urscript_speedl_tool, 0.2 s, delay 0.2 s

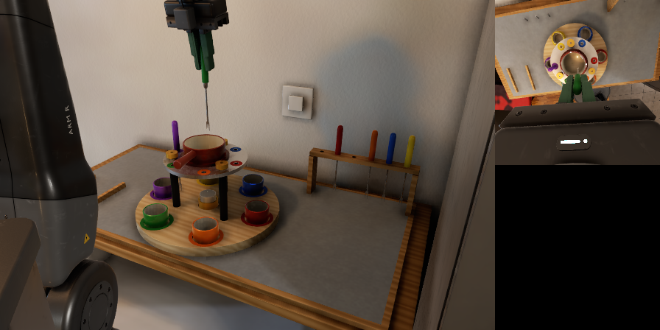R -86 145 792, 9 98 16, 86 0 -51, 13. Base. Camera 511, 0 42 91, 100 1 0

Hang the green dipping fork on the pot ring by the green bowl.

speedl(in_tool([-0.127, -0.088, 0.127, 0.04, 0.01, -0.06]), a=5)
rq_move(236)
set_base([0.000, 0.000, 0.00])
